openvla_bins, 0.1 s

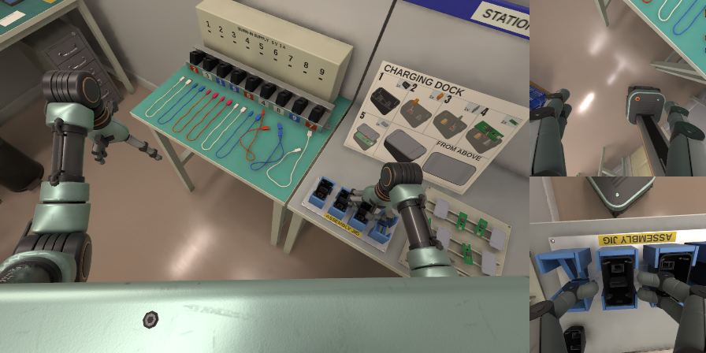R 319 113 829, -3 48 88, -84 -49 24, 47, tips 0 -33 130, 12 31 131, -12 32 131. L -367 -54 705, 0 48 88, 100 -1 1, 126, tips 0 75 145, 12 -74 147, -12 -74 147. Base. Camera 1645, 0 -47 -88

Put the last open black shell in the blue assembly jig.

137 122 126 131 130 127 95 128 128 128 128 128 128 128 128 128 128 128 128 128 128 128 255 128 128 128 128 128 128 128 128 128 128 128 128
